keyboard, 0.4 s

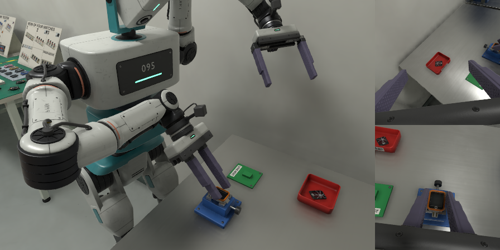R 87 485 484, 56 72 -41, -59 0 -81, 35. L 301 277 721, 21 63 -75, -98 11 -18, 128. Base. Camera 556, 0 52 85, 100 -1 0

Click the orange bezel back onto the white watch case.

R> f8 x35
